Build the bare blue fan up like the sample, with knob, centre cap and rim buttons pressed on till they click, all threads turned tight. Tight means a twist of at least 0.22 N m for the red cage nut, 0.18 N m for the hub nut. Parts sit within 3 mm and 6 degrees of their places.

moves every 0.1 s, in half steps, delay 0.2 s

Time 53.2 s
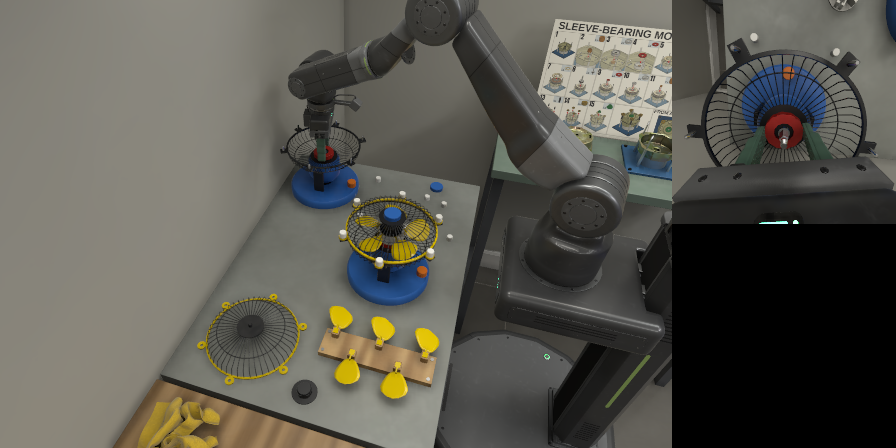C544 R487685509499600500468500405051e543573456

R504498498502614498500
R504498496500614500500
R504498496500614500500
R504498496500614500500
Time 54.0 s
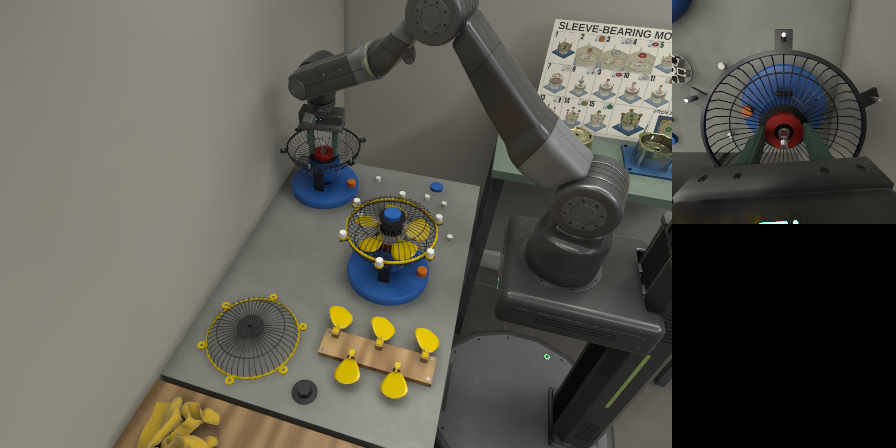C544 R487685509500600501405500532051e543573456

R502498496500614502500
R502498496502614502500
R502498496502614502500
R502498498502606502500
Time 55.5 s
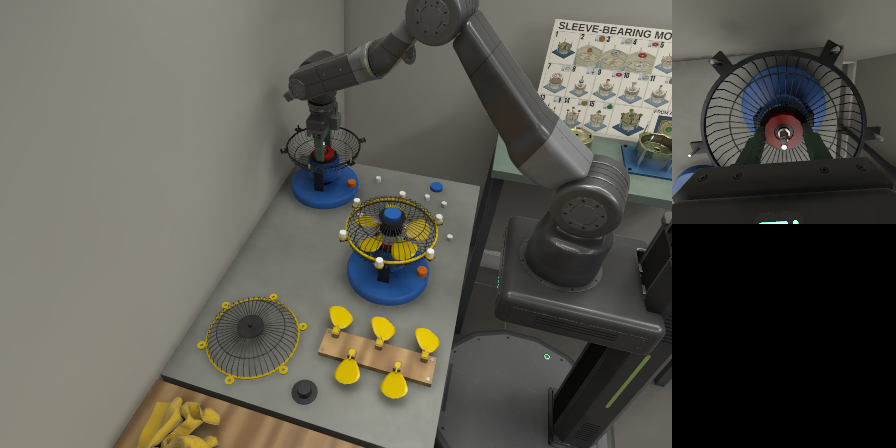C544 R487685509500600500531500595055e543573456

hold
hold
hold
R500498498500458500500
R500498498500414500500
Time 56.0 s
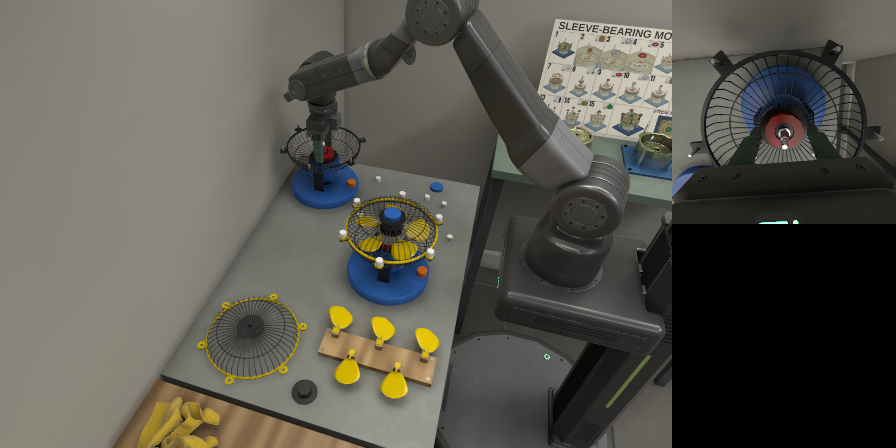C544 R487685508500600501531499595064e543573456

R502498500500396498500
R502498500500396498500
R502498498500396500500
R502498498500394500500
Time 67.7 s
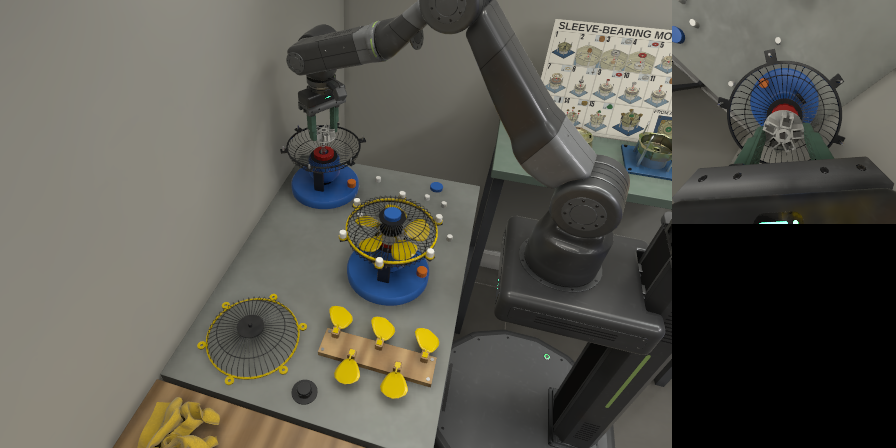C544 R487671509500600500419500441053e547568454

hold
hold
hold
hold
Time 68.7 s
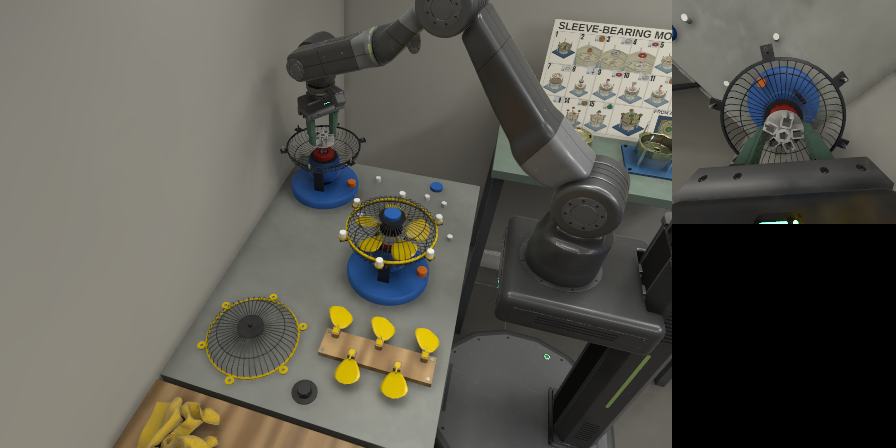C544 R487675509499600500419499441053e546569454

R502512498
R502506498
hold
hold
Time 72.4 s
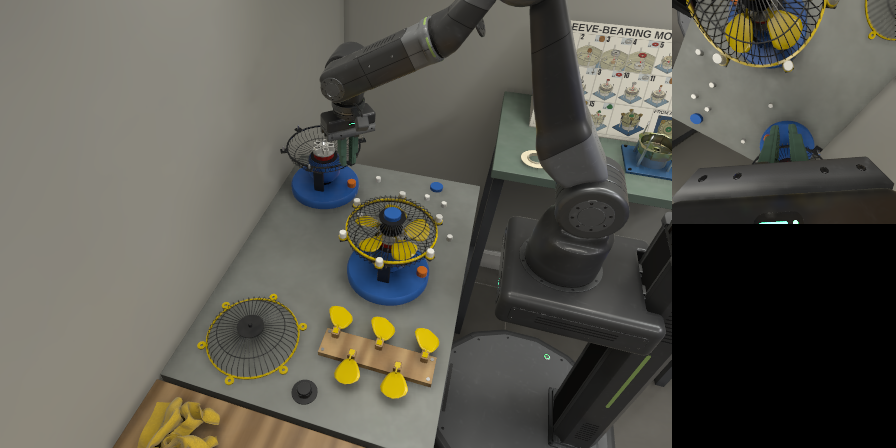C544 R504663464500600500406500465012e569546427

R545486394500518500500
R543490395498518500500
R543494395498520500500
R545496394498520500500
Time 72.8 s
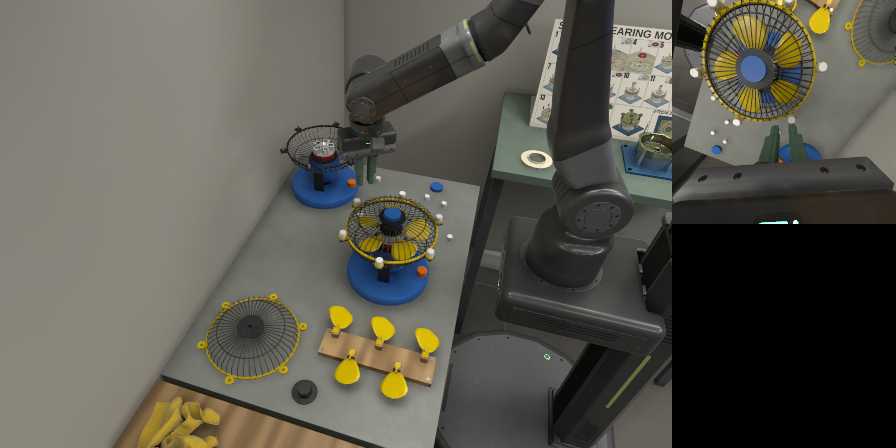C544 R513660442499600501402499478012e581540417

R545496394498518500500
R543498395498518498500
R543504393500518498500
R541512395500520500500
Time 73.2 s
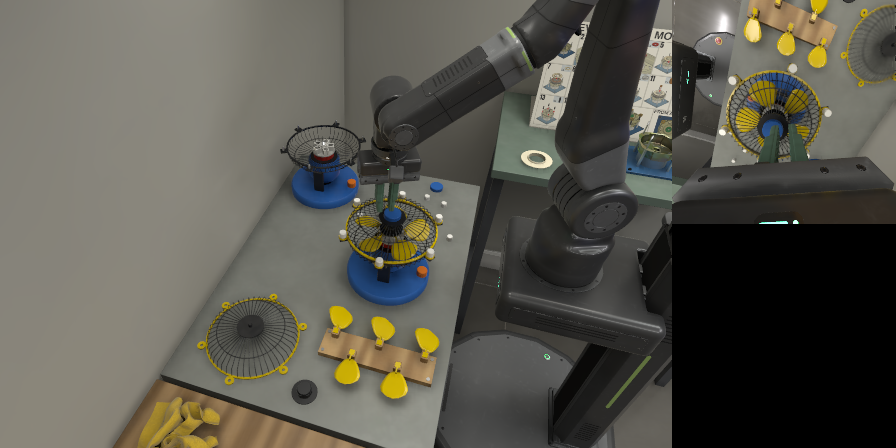C544 R521660422499600500400499490012e589538412

R539528399498520500500
R538546407498520500500
R531568418498520500500
R527582431498520500500
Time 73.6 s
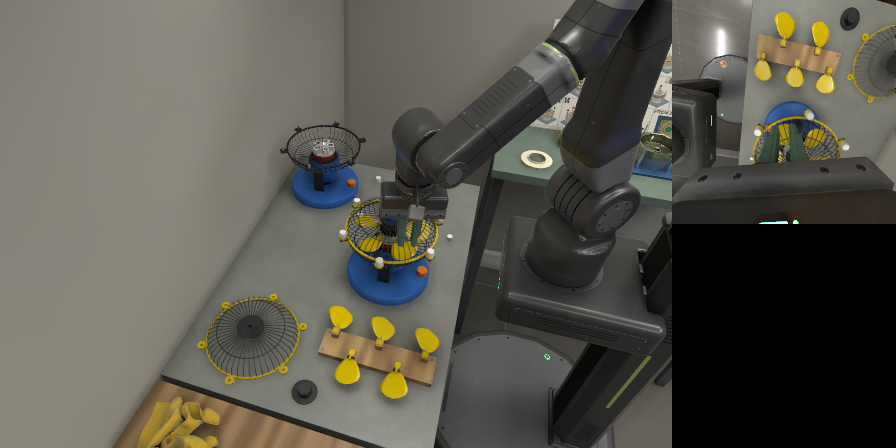C544 R531664398499600501400499506012e593538405

R522594439498520498500
R520598445498520498500
R519598450498518500500
R519592456498516500500
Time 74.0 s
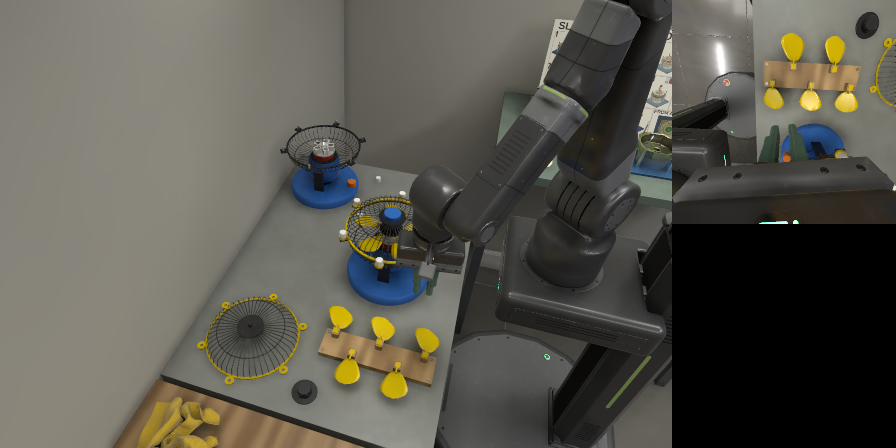C544 R537679385500600501402500519012e584541395

R513572470498510500500
R507550487498506500500
R504524498
hold
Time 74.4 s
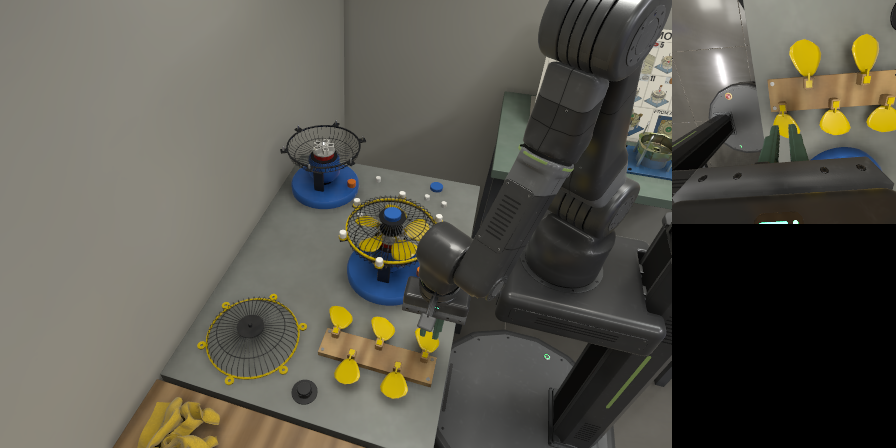C544 R540699375500600500405500531012e568553377

hold
hold
R500500500
hold
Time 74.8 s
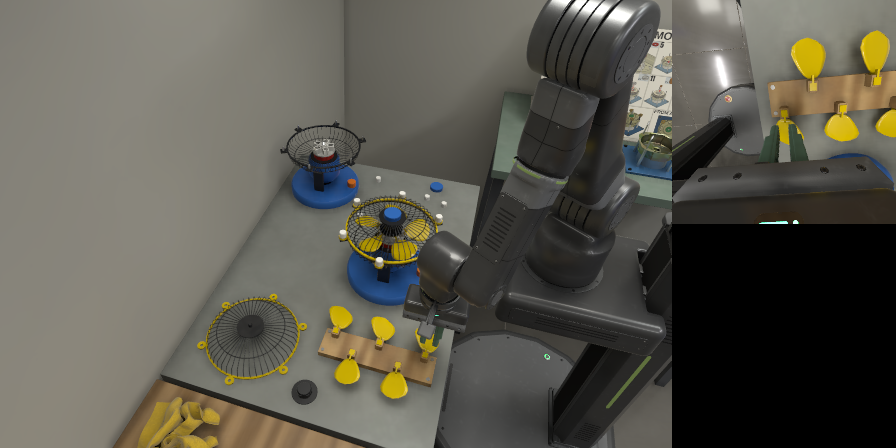C544 R540701375500600500405500532012e567554376

hold
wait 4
R500500504
hold
R500500504
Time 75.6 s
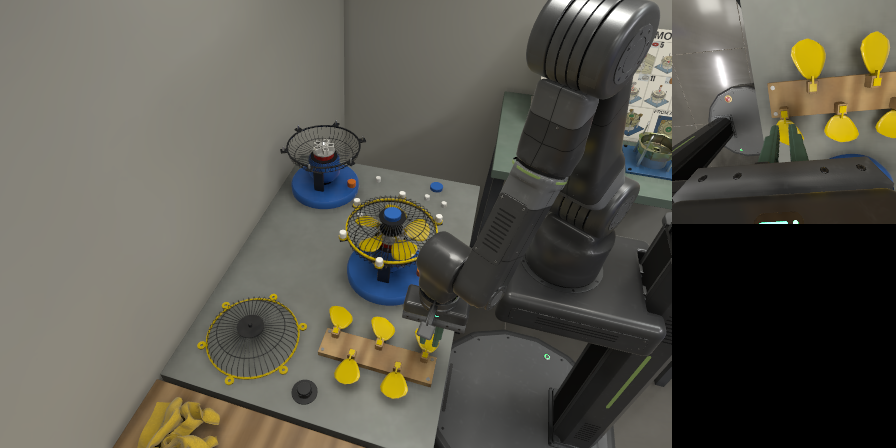C544 R540701375500600500405500531012e567554376

hold
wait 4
R502516504
R503532506500500502500
R500530504
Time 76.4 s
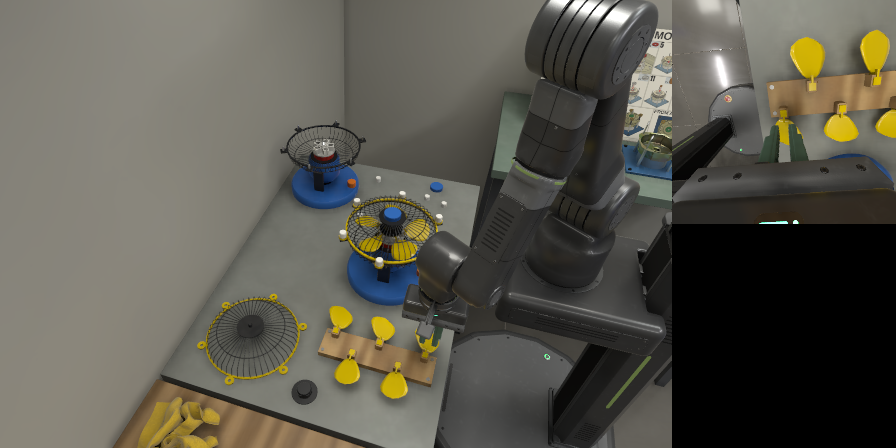C544 R540702375500600500405500531012e566555375

R500518502
R500508502
hold
hold
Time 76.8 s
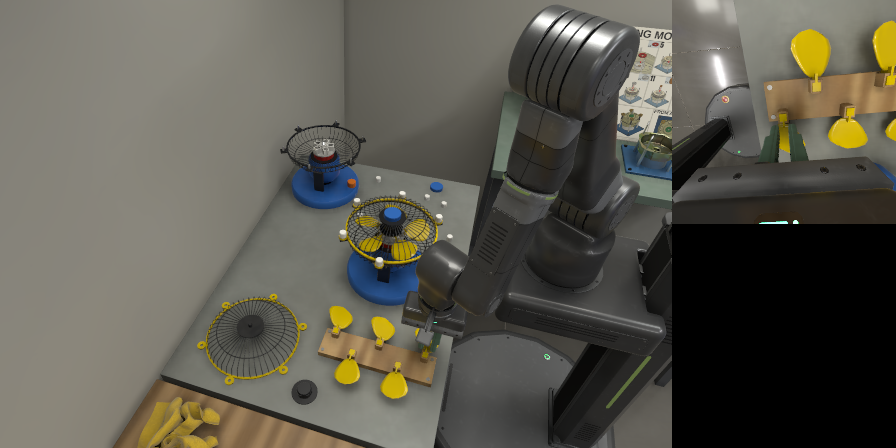C544 R540707376500600500405499531012e562558372

R500500502500500500488
hold
hold
hold
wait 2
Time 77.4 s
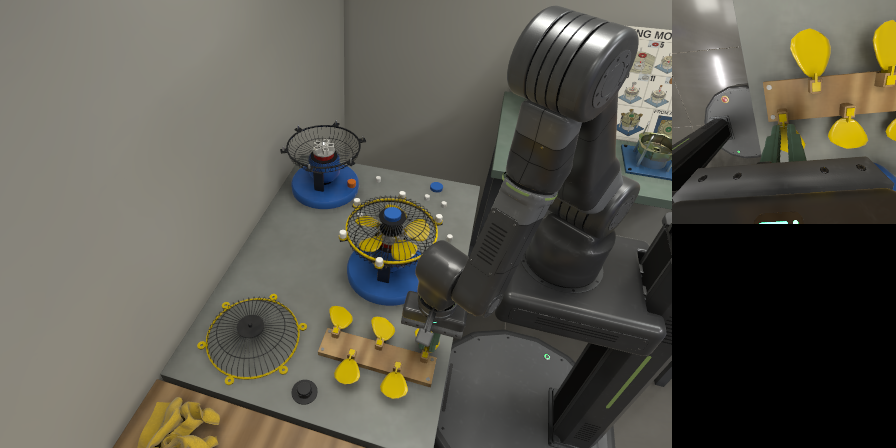C544 R540707376499600500405499531002e562558372

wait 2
R502498500
R500496500
R500490502
R500482502
R502478502
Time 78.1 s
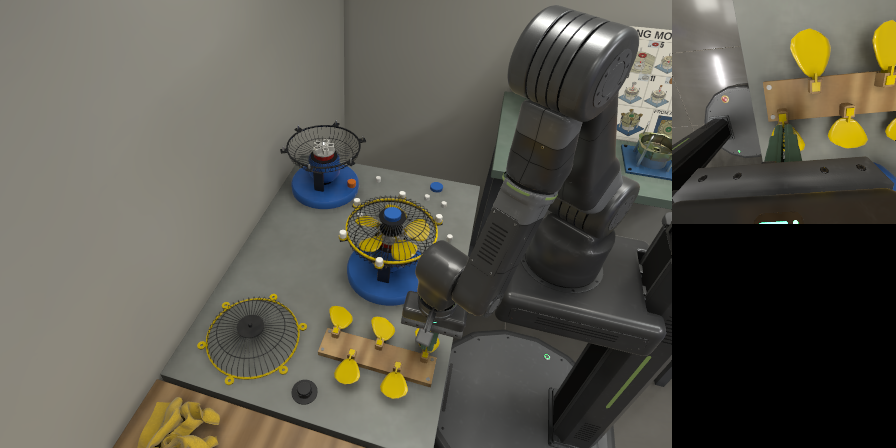C544 R540707376500600501405500531002e562558373

R502478502
R500472500
R500462502
R496440515500494500500
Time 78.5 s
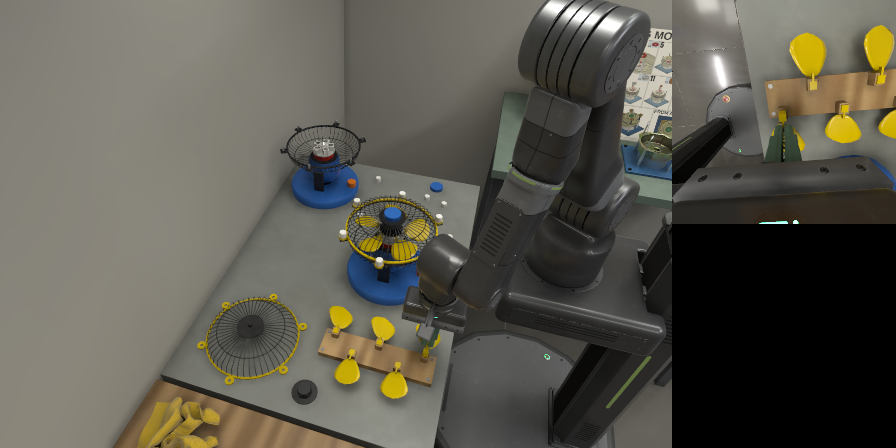C544 R540703376499600500405499531002e565555375

R489416529500488500500
R484404540500482500500
R481402546500478500500
R479402551502478500500
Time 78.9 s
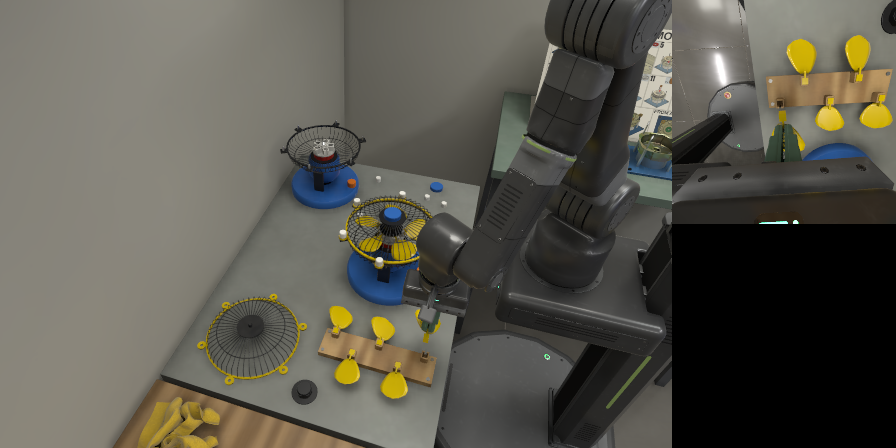C544 R538688379499600500403499526002e579544390

R480402553502478500500
R478406555502476500500
R473414561500476500500
R468432576500476500500
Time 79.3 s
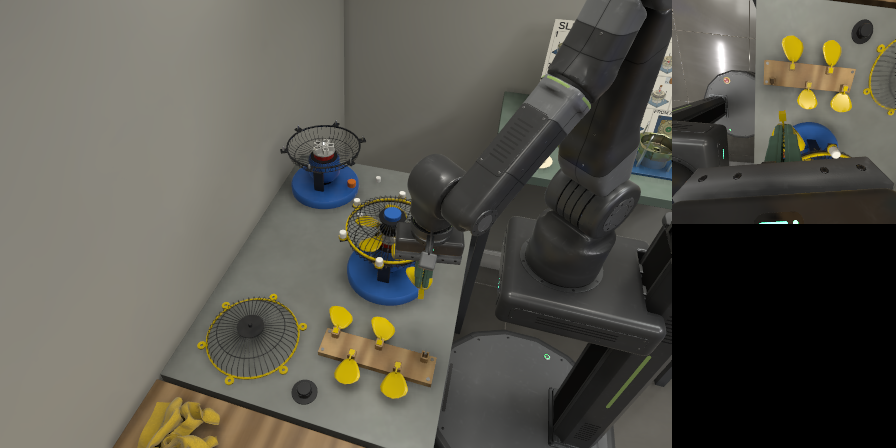C544 R535670388499600500401499511002e591539402

R461450589502474500500
R458476597502476500500
R455496602502476500500
R455508604502478500500
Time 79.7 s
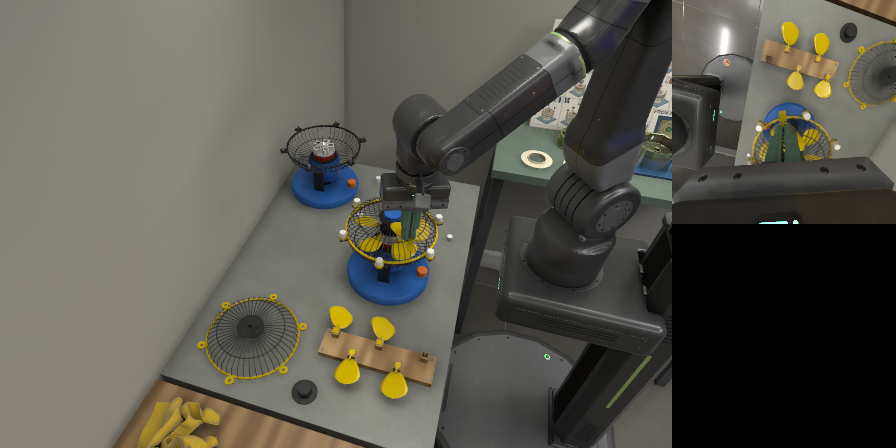C544 R527654406499600499400499490002e598537411

R453512604502478500500
R455514602502478500500
R455516602502476500500
R455518604502476500500
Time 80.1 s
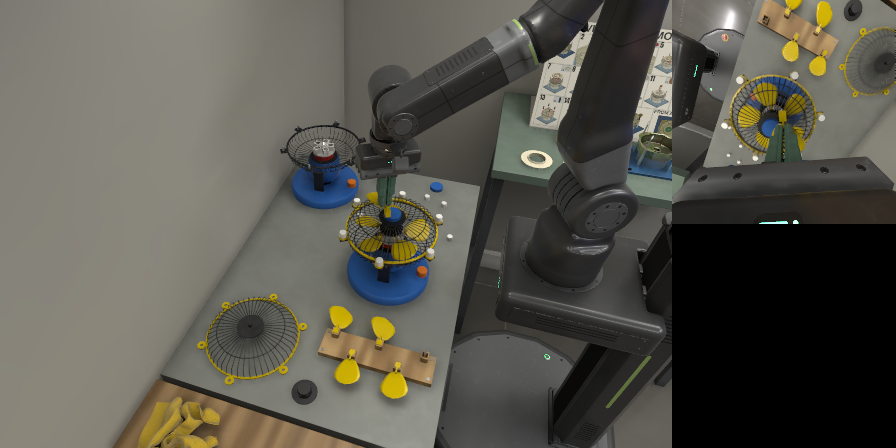C544 R517655428500600499403500474002e587539415

R455518604500478500500
R457516601500478502500
R457516601502478502500
R457516601502476500500
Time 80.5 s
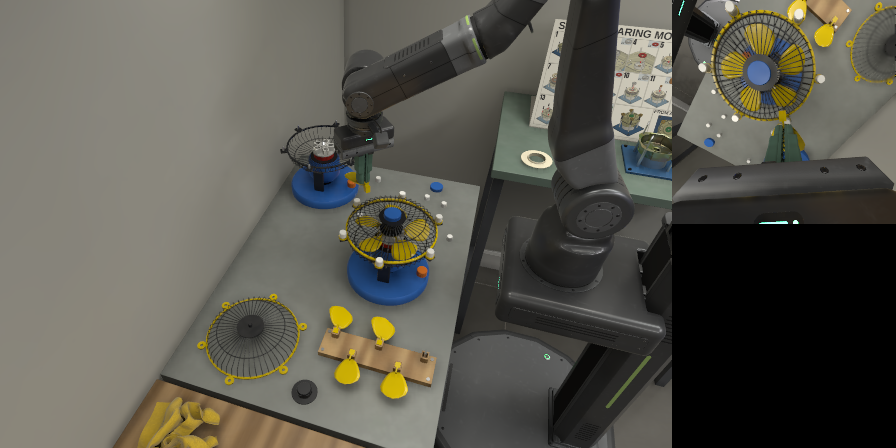C544 R507658450500600499409500458002e573543423

R455516602502476500500
R457514601502478502500
R459514599500478502500
R459514599500478500500
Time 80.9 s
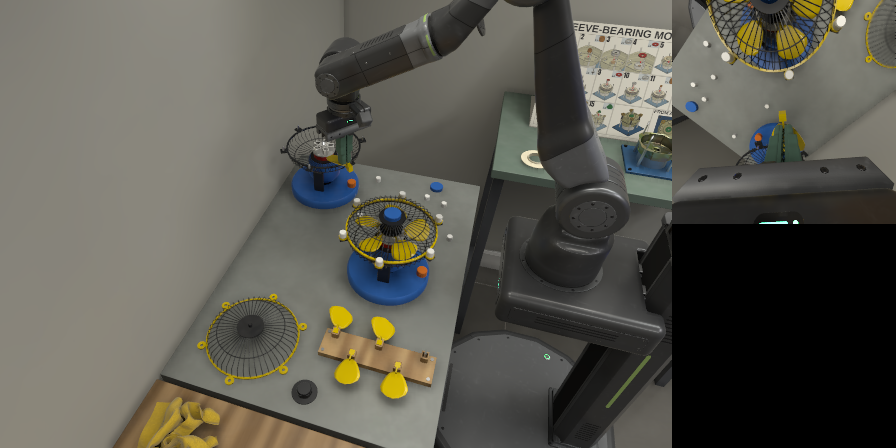C544 R499661469500600499417500445002e564549431

R457514601502478500500
R457514601502478500500
R457514599502478502500
R460514593500478502500
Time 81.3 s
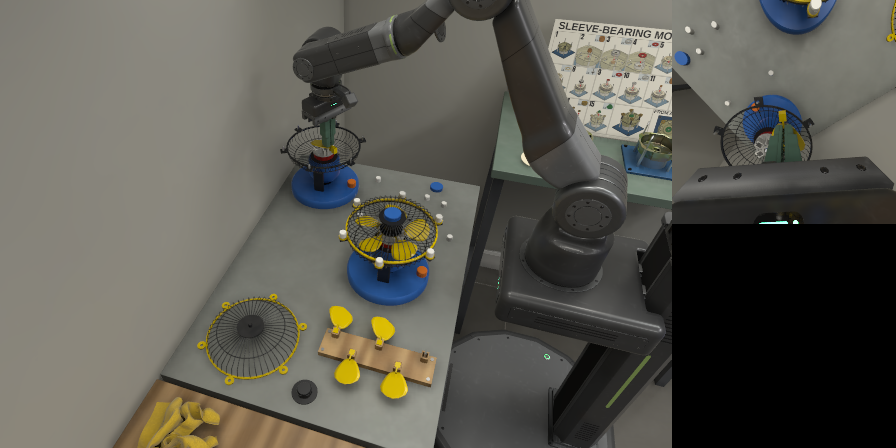C544 R490664491500600499427500432002e553558443

R465514582500480500500
R476520555502488500500
R489524527502494502500
R497516506
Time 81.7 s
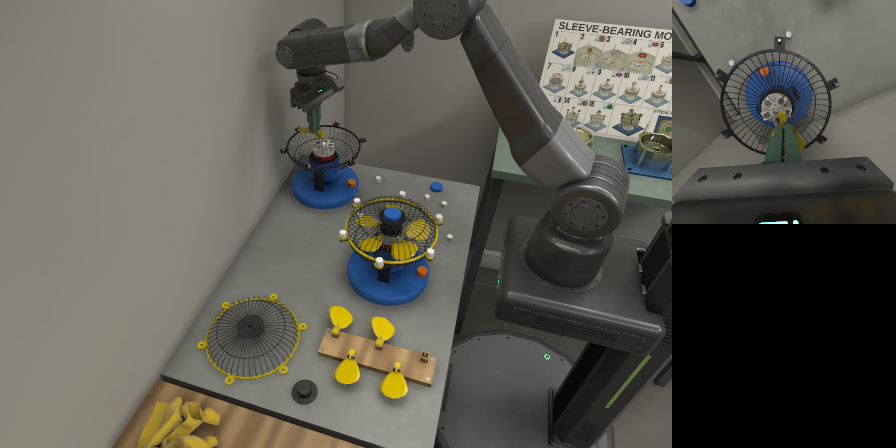C544 R480668513501600499440500420002e543573457

hold
hold
hold
hold
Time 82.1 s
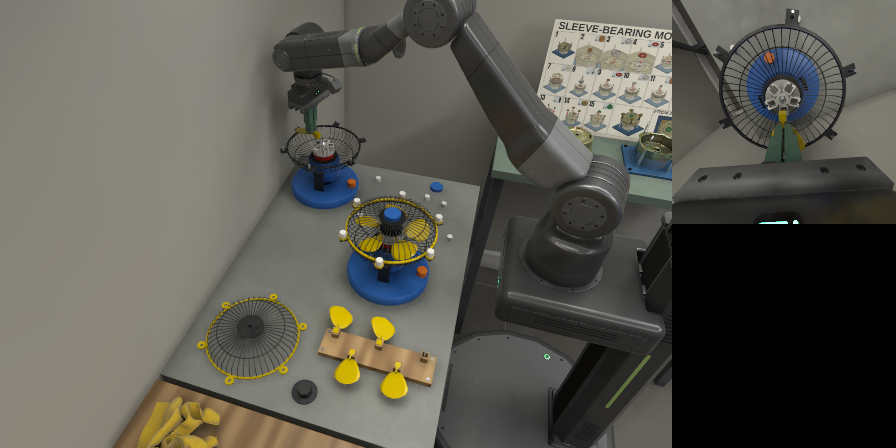C544 R479671515500600500441500419002e542575457

hold
hold
R502496496
hold
R502498496
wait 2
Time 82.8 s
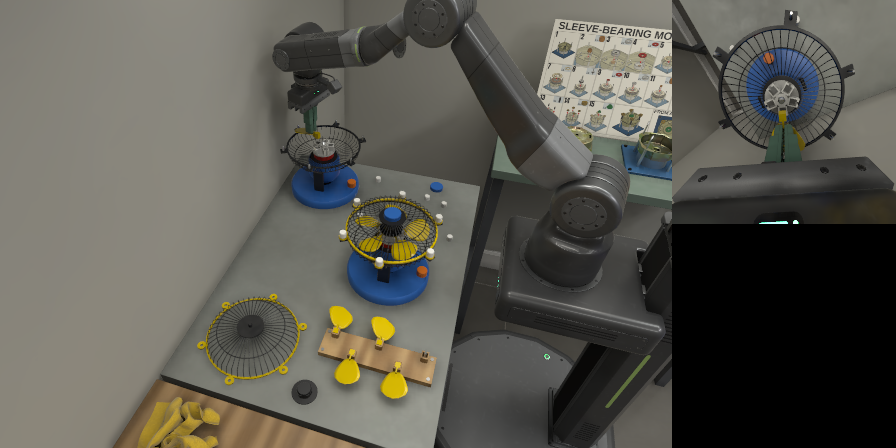C544 R479671514500600500441500419002e542574457

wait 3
R502508500500498502500
R500518500
R500520500498498502500
R500514498
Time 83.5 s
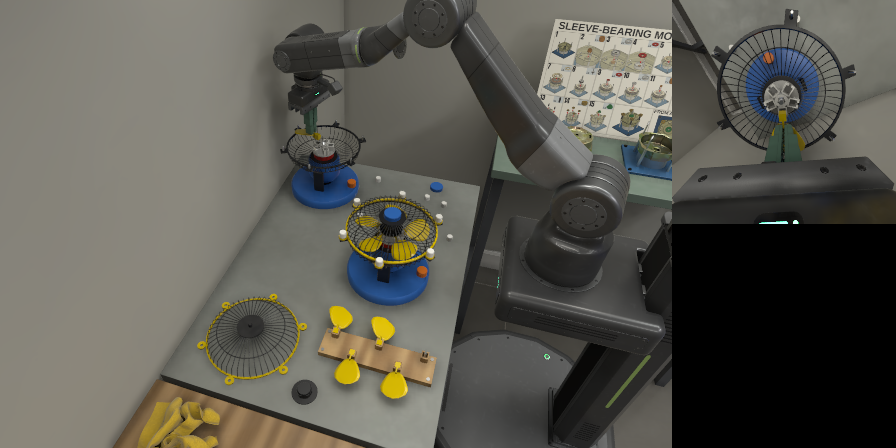C544 R479673514499600500441499419002e542575458

hold
hold
hold
R502508498502500502500
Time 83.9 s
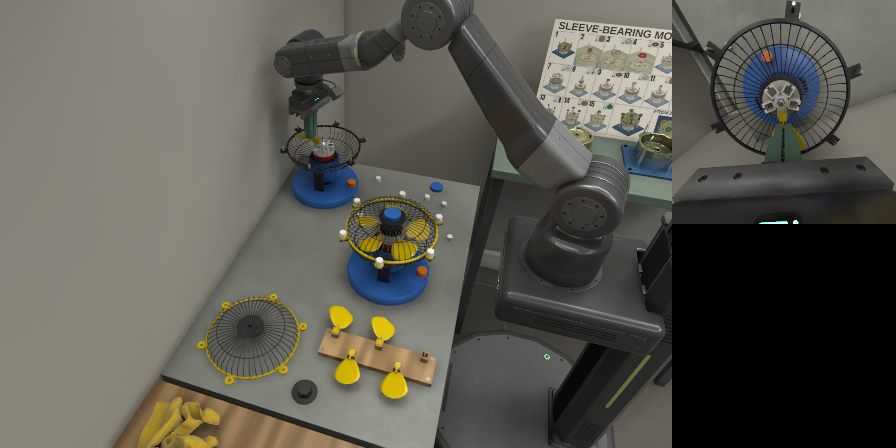C544 R479675514498600499442498419002e541576458

R502516498504502504500
R504512498
hold
hold
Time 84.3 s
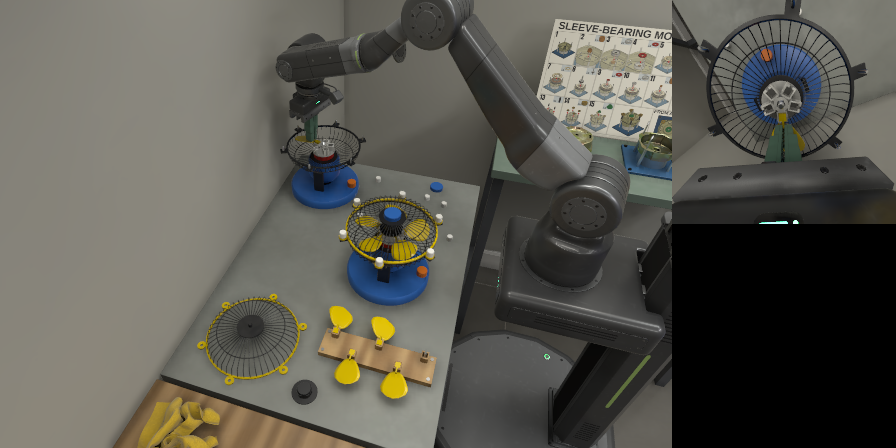C544 R479678514497600501441499419002e541576458

hold
R502498498500500500511
hold
hold
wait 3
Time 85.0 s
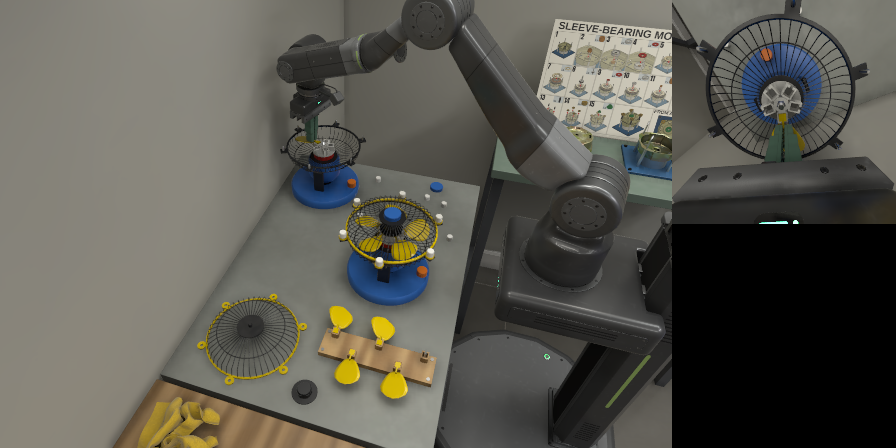C544 R479678514497600501441499419009e541575458

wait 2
R500484500
R502468496
R504460483500504500500
R506464463500508500500
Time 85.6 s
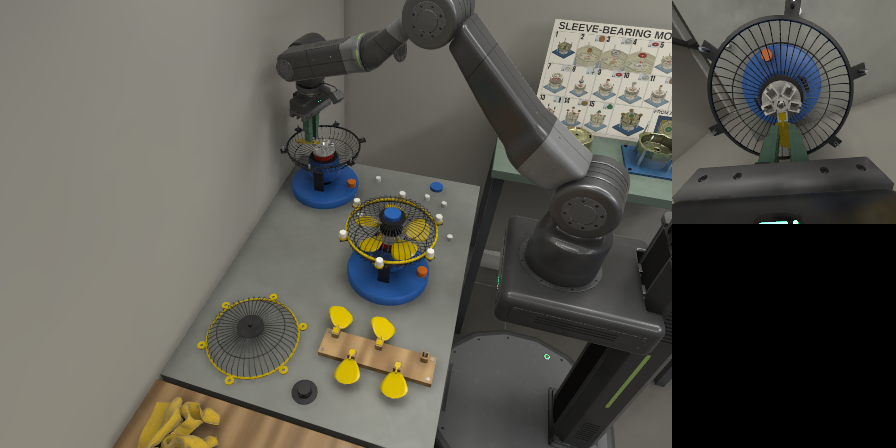C544 R479676514497600501441499419013e542575458

R511476432500516500500
R514488408500522500500
R515494396500526500500
R516494394500528498500
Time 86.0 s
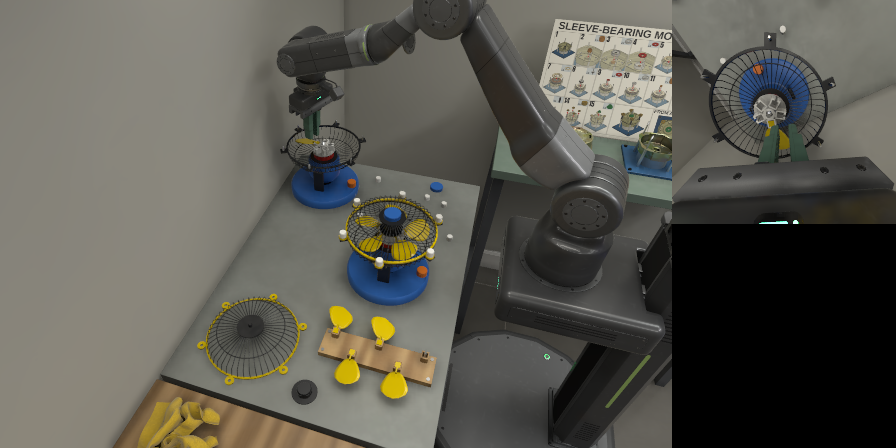C544 R481670501497600501433499426013e546566449

R516494394500528498500
R516494394498526500500
R516494394498526500500
R516494394498528500500
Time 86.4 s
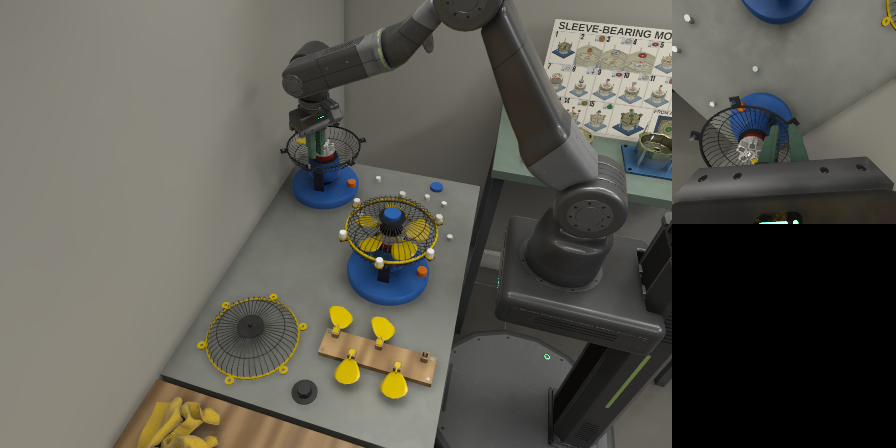C544 R484669479498600502419499441013e551558437

R516494392500528500500
R516494394500528498500
R516494394498526498500
R516496394498526500500
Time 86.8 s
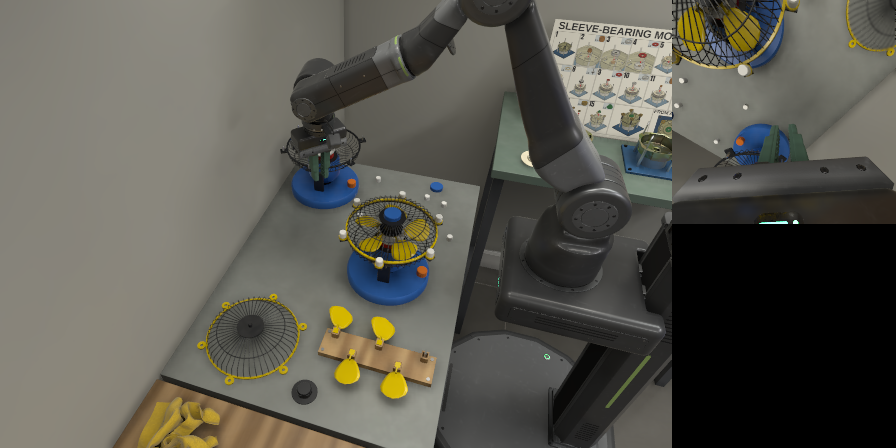C544 R487668456499600502409500459013e556553425

R518494393498528500500
R518494393498528500500
R516496394498528500500
R516498394498528500500
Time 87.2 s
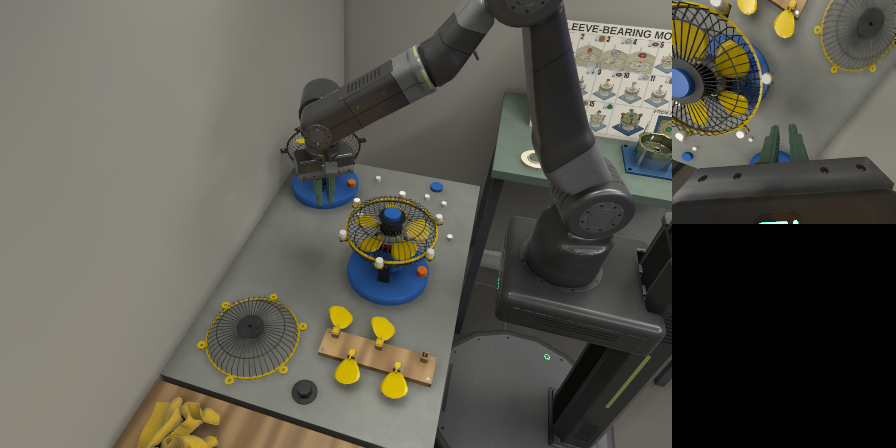C544 R490667436499600502403500476013e559550418

R517510398498528500500
R515526402498528500500
R512550412498530500500
R512568424498530500500
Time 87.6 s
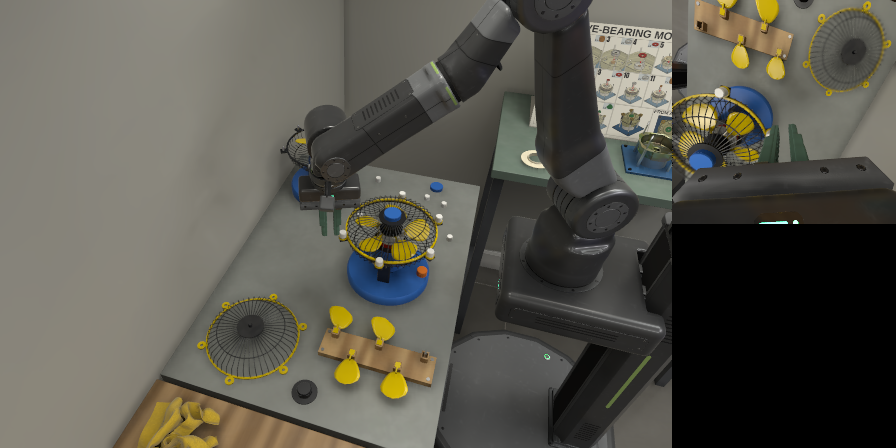C544 R494669411500600501400500499013e562549406

R511582436498528500500
R510586443498528500500
R510588449498526500500
R509582455498522500500
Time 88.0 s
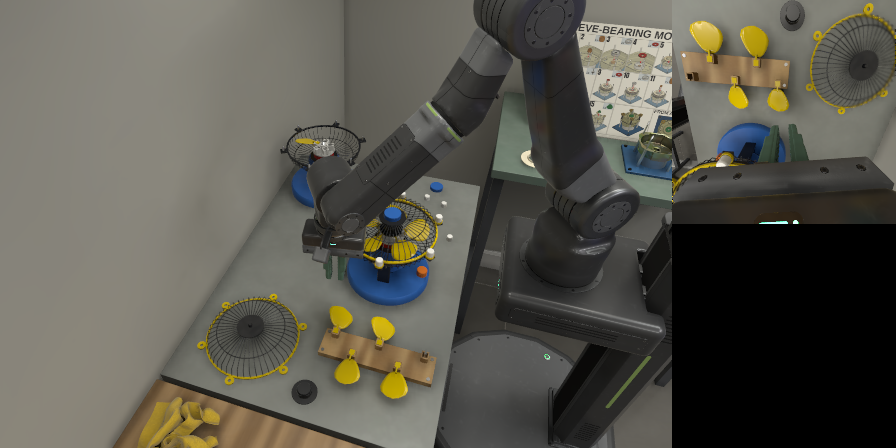C544 R495686396500600501402500520013e554555396

R507562471498514500500
R505542487498508500500
R502520498
hold
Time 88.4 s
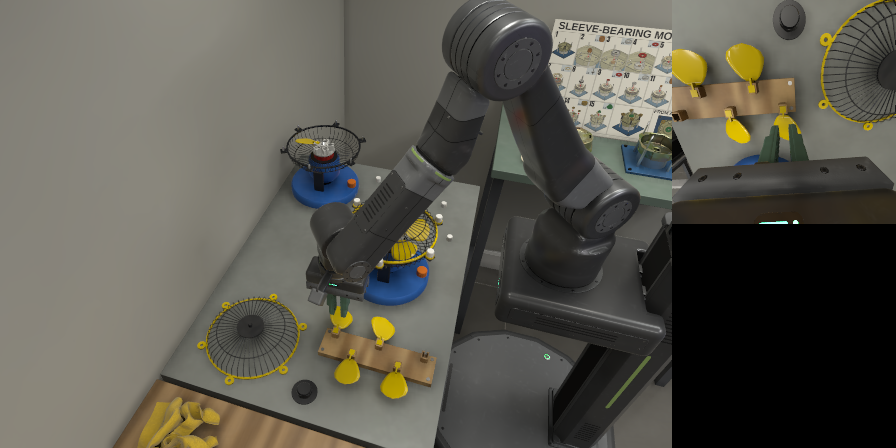C544 R497700390501600500405500531013e546563390

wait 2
R502498500
hold
R504498502
hold
R502498504
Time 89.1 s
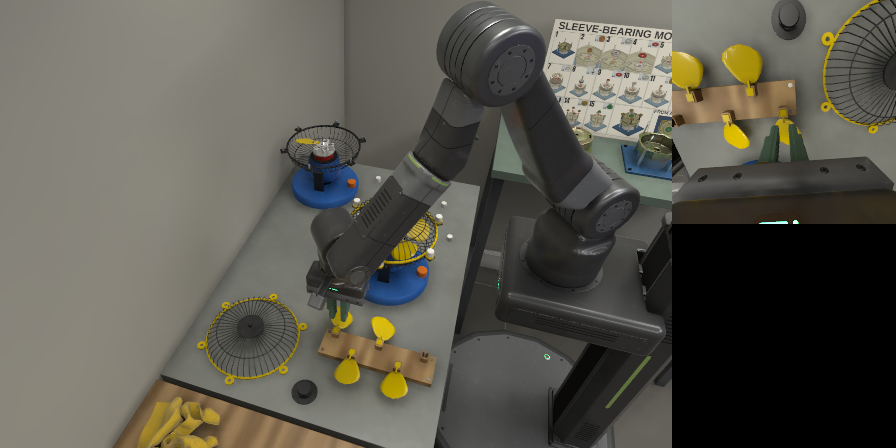C544 R496701389500600500405500532013e545563390

hold
hold
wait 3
R502516500500500502500
R502532500
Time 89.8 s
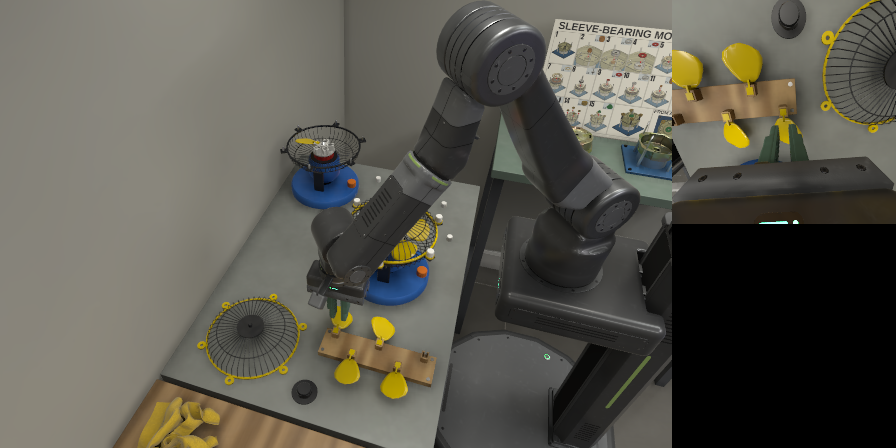C544 R497701390500600500405500532013e545563390

R502532502
R502518502
R502508502
hold
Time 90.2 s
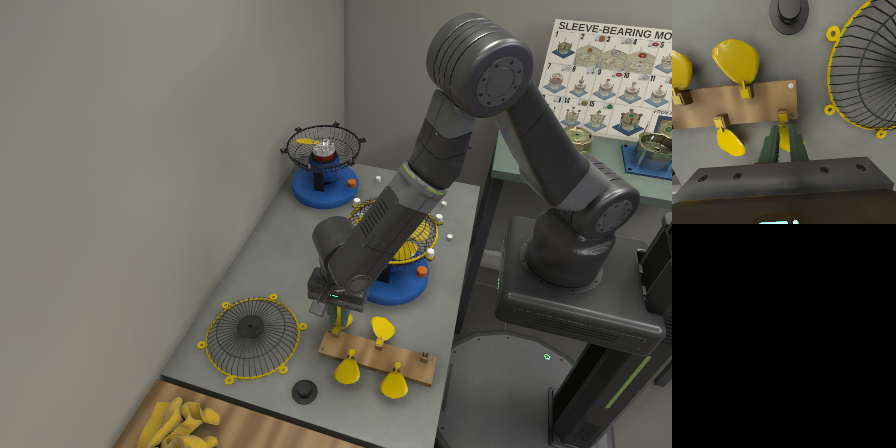C544 R496707390500600500405500532013e542566389

hold
R502498502500500500487
hold
hold
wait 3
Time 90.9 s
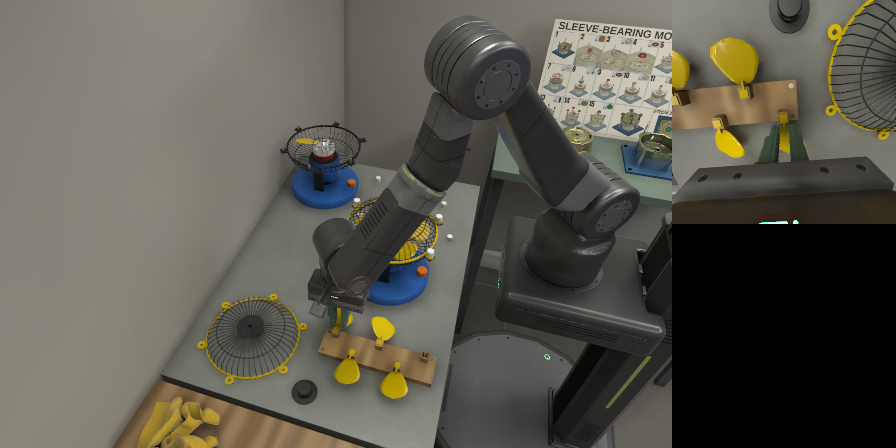C544 R497707390500600500405500532009e541567389

hold
hold
R502498500
R502494500
R502488500
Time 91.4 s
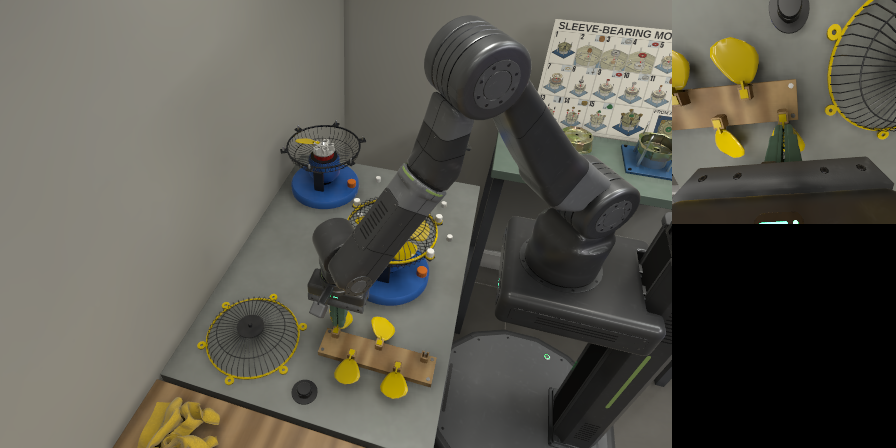C544 R497707390500600500405500532002e541567388

R502480502
R502478502
R502476502
R502472500
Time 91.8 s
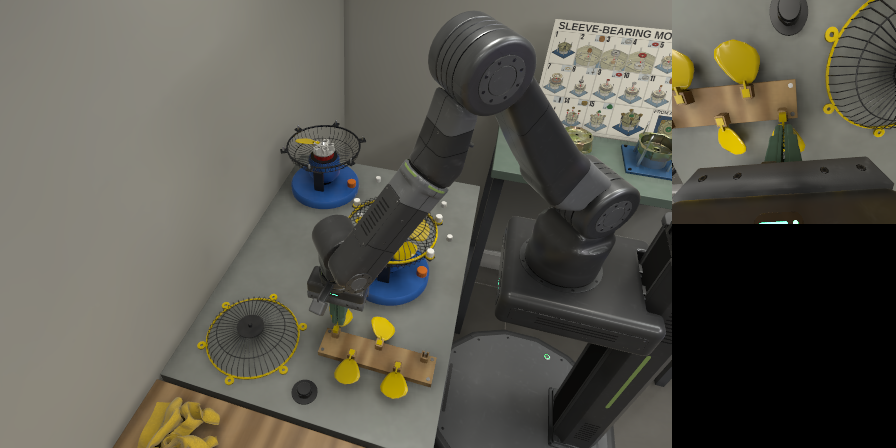C544 R496705390500600500405500532002e543566389

R502462500
R495440490
R486418485
R486408500500508500500
